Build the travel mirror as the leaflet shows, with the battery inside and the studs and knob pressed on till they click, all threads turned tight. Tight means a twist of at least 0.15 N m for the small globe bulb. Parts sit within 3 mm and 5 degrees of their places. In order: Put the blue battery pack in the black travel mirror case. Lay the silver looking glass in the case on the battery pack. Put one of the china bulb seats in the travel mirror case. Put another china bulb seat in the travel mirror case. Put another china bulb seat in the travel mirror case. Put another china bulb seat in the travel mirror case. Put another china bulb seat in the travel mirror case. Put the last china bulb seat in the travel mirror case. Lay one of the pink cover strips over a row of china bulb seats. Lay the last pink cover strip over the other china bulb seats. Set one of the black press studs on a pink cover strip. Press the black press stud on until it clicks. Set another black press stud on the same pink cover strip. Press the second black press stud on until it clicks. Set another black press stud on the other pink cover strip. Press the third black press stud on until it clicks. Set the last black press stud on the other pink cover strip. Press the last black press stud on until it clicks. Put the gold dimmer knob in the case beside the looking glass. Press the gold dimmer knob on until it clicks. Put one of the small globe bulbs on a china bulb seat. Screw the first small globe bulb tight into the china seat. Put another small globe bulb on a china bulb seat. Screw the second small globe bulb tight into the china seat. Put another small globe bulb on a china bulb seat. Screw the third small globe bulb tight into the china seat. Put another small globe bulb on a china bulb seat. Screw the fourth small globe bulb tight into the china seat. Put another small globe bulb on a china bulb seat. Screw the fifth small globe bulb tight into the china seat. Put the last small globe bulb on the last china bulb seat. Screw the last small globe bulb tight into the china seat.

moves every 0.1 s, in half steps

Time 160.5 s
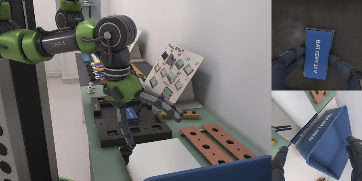C522 R512572369561576480573435476126t500425646i512574647m488574647e409527402 L497621481491599506596507528048t500533645i512468647m488468646e426524521

Lt500506500
Lt500506501
Lt500506501
Lt500505501
R498498501 L498496501
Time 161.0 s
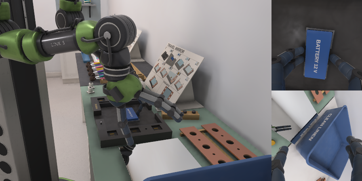C522 R512572369561576480573435476126t500425646i512574647m488574647e409527402 L497621481491599506596507528058t500538645i512463647m488464646e426524521

R498492501 L498474501
R498488501 L498446501
R498482501 L500414500t500498500
R498480501 L498390501t500497500
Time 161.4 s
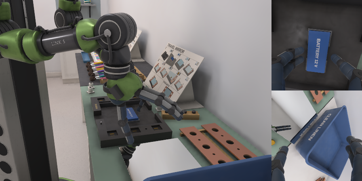C522 R512570369561576480573435476126t500425646i512574647m488574647e409527402 L497613481491599506596507528060t500541646i512463647m488463646e423524523

R498480501 L498372501
R498482501 L498364501
R498482501 L497366499
R498484501 L499376498
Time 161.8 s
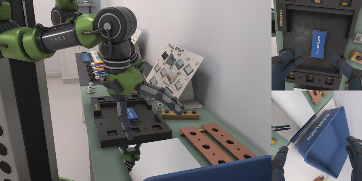C522 R512567369561576480573435476126t500425646i512574647m488574647e410527402 L497591481491599506596507528058t500538646i512463647m488463646e419522526

R498486501 L497394499
R498488501 L498410501
R498488501 L498430501
R498488501 L498446501
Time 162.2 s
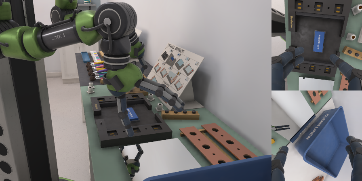C522 R512565369561576480573435476126t500425646i512574647m488574647e410527402 L497575481491599506596507528058t500538646i512463647m488463646e418521527

L498468501
hold
hold
hold
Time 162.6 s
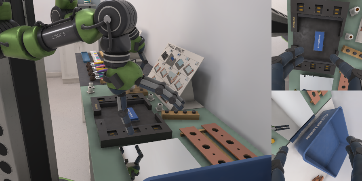C522 R512564369561576480573435476126t500425646i512574647m488574647e410527401 L497571481491599506596507528058t500538646i512463647m488463646e419522527

hold
R497504499 L497502499
R497514499e500514500 L497514499e502514499
R497530499e500530500 L498528501e502532499
R498546501e500546500 L498546501e500546500
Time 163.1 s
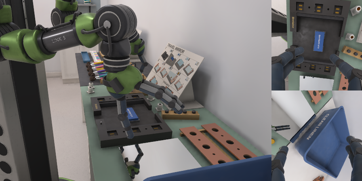C522 R512567369561576480573435476126t500425646i512574647m488574647e410529401 L497574481491599506596507528058t500538646i512463647m488463646e419523527

R498558501e498552501 L498558501e500552500
R498562501e498554501 L498564501e500554500
R498560501e498554501 L498560501e500554500
R498554501e500554500 L498554501e500554500
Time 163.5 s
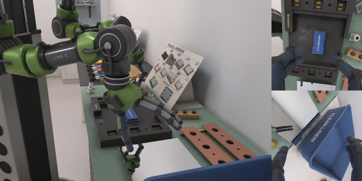C522 R512577369561576480573436476126t500425646i512574647m488574647e410538402 L497583481491599506596507528058t500538646i512463647m488463646e419532527

R498552501e500554500 L498554501e500554500
R498550501e500554500 L498552501e500554500
R498552501e500554500 L498554501e500554500
R498550501e500554500 L498550501e500554500
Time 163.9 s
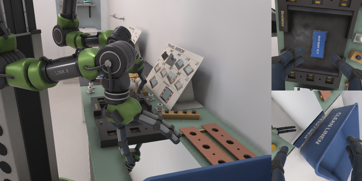C522 R512587369561576480573435476126t500425646i512574647m488574647e410547402 L497594481491599506596507528058t500538646i512463647m488463646e419542527

R498552501e500554500 L498552501e500554500
R498550501e500554500 L498550501e502554499
R498542501e502554499 L497542499e502554499
R498528501e502542499 L497528499e502542499
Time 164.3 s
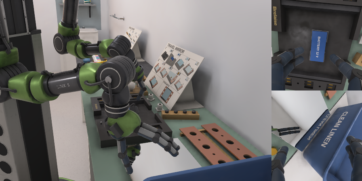C522 R512595369561576480573435476126t500425646i512574647m488574647e410556402 L497602481491599506596507528058t500538646i512463647m488463646e419551527

hold
L498504501
hold
hold
R488504511500484500500t500507500i500493500m500493500 L511498478t500507500i500492500m500492500
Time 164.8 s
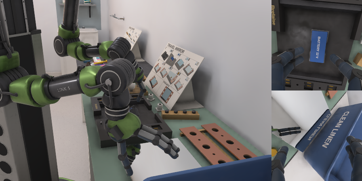C522 R512596369561576480573435476126t500425646i512574647m488574647e410559401 L497603481491599506596507528058t500538646i512463647m488463646e419554527

R480508522500466500500t500512500i500488500m500488500 L528494454499500503500t500510500i500489500m500489500
R473512530500450500500t500511500i500489500m500489500 L546488424497500506500
R472514533500442500500t500511499i500490499m500490499 L558486404495498507500i500495500m500495500
R474514532500438500500t500511500i500489500m500489500 L569484387494498510500
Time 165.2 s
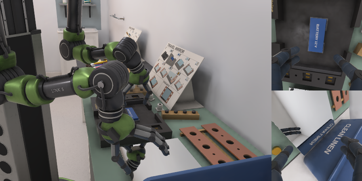C522 R509598373564576495576435495105t500438646i512561647m488561647e406559403 L504602470488599505595510528077t500548646i512453647m488453646e429557519

R476512531500436500500t500511500i500489500m500489500 L577486376492498511500
R476510528500434500500t500512500i500488500m500488500 L581488370491498514500
R476512528500434500500t500511500i500489500m500489500 L583492369490498515500
R476512528500436500500t500511500i500489500m500489500 L582496367490498515500
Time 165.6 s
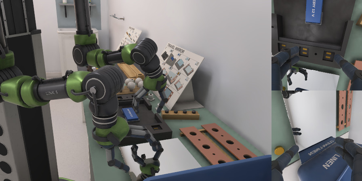C522 R505600379561576520573436524078t500452646i512547647m488547647e404559404 L517600449481598501594518529078t500548646i512453647m488453647e449559501

R477512530500436500500t500512500i500488500m500488500 L580502368489498513500
R477512530500436500500t500512500i500488500m500488500 L581508370489498513500
R477514530500434500500t500512500i500488500m500488500 L578514373490498512500
R476516531500434500500t500512500i500488500m500488500 L574520382491498509500
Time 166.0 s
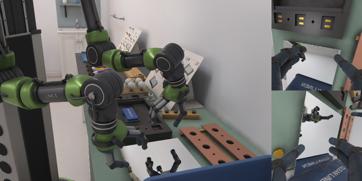C522 R501602384550576541559435549050t500466646i512533647m488533647e405559404 L531601426472596495592528529078t500548646i512453647m488453647e468553483

R476520533500438500500t500505500i500496500m500496500 L566522393492498506500
R478522532500446500500t500509498i500493499m500493499 L556526410492500506500
R480526531500458500500t500504500i500496500m500496500 L545528427
R485526524t500504500i500495500m500495500 L531532448
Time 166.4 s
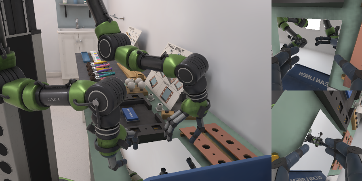C522 R497606390533576555539435565033t500476645i512525646m488525646e406559403 L542606409467594492590534528078t500548646i512453647m488453647e482542469

R489524517500488500500t500508498i500493499m500493499 L521532467497498499500
R493516508t500501500i500498500m500498500 L510522484
hold
L500502500
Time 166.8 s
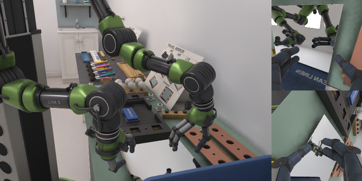C522 R496610391530576557536435567026t500479645i512521646m488521646e405559404 L544610404467594491590534528078t500548646i512453647m488453647e486537465

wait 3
R499498503
hold
R500498504 L499498503
hold
hold
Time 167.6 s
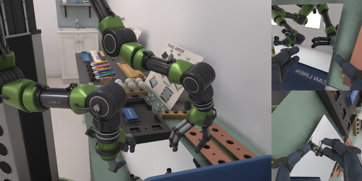C522 R496610392530576557536435567027t500477645i512522647m488522647e405559403 L545610404468594490590534528078t500548646i512453647m488453647e486538465

R501498502 L499498503
hold
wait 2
R498510501 L497506504
R497520504499500498500 L495512503497502499500
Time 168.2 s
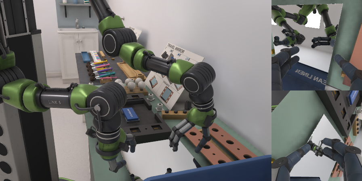C522 R496610392530576557536435567027t500477645i512522647m488522647e405559403 L545610404468594490590534528078t500548646i512453647m488453647e486538465

R497528504 L495518503
R497530504 L495518503
R499530503497502499500 L497520504
R502530504 L497520504
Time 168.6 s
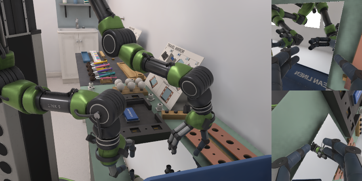C522 R496615392531576557536435568027t500477645i512522647m488522647e404559404 L544614405468594490590534527078t500548646i512453647m488453647e485538465

R507526505 L499520503
R513522507 L498518501
R518514509 L498518501
R523506509 L498516501
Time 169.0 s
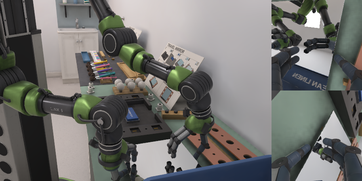C522 R498619393531577556536436568027t500477645i512522647m488522647e406559403 L544617404468594490590534527078t500548646i512453647m488453647e486537464

hold
hold
R501498502
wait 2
Ri500495500m500495500 Lt500492500i500508500m500509500
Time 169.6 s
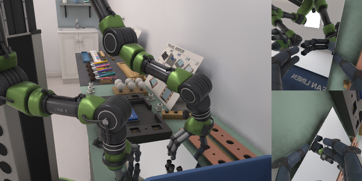C522 R500620393531577556536436568028t500477645i512522647m488522647e407559402 L544619404468594490590534527078t500548646i512453647m488453647e486537464

Lt500489500i500512500m500512500
Ri500495500m500495500 Lt500489500i500512500m500512500
Ri500495500m500495500 Lt500498500i500502500m500502500
Ri500495500m500495500 Lt500495499i500502500m500502500
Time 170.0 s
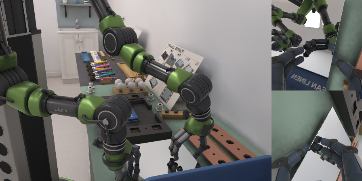C522 R500620393531577556536436568023t500476645i512517647m488517647e407559402 L544619405468594490590534527058t500540646i512464647m488464647e486537464

Ri500495500m500495500 Lt500490498i500505499m500505499
Ri500499500m500495500 Lt500486497i500509498m500509498
R499500503t500504499i500497499m500498499 Li500507499
Rt500510497i500494497m500494497 Lt500484497i500510499m500510499
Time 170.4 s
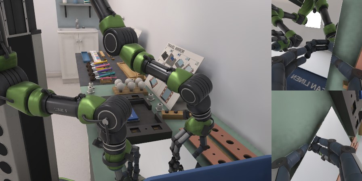C522 R500619393531577556536436568021t500475646i512514647m488514647e407559402 L544619405468594490590534527047t500535644i512470645m488471645e487537464

Rt500515495i500490496m500490496 Lt500500501i500497501m500496501
Rt500515495m500490496 L490498498
L482502496i500493501
R499488503i500490496m500490496 L479490495t500497501i500497501m500497501
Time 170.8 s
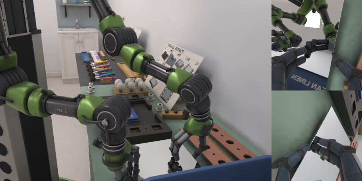C522 R500620393532576557536435567018t500478645i512513646m488513646e407559402 L544619404468594490590534527053t500538646i512468646m488468646e486537464

R499468503 L483472498t500495500
R498448514 L485450510t500492500
R492436536i500494499m500493498 L481436533t500489499
R481442564i500499500m500493497 L472442560t500487499
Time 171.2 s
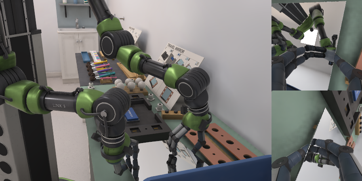C522 R499613395531576556536436567010t500480644i512506643m488510645e405559403 L542613406468594490590534527058t500542647i512467647m488467647e483541467

R474460588i500501501 L463460585t500494498i500504499m500504499
R466480604m500493497 L457480599t500490498i500508499m500508499
R465492611 L455492607t500484497i500512498m500512498
R464496612i500499500 L455496609501502502500i500509498
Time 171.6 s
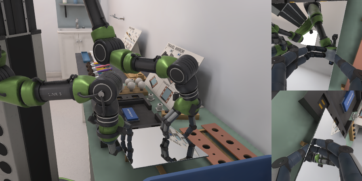C522 R493609410532577556536436568011t500480644i512507644m488510645e397558404 L536608421468594489590534527054t500543646i512473646m488470646e473550480

R464496612500500500500 L457498608
R464496612 L456498606t500485498m500506499
R465496613 L455498607t500487498i500499500m500504499
R465496613500500500500 L455498609502502499500t500489499i500498501m500503500
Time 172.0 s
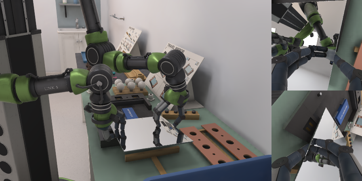C522 R487609429532577556537436567011t500480644i512507644m488510645e390557399 L530608439467594489590535526049t500541645i512478644m488473645e463556492

R465496613 L455500609t500490499i500497501m500502500
R465496613 L455500609t500491499i500497501
R465496611 L455500607m500501500
R465496611 L456498606
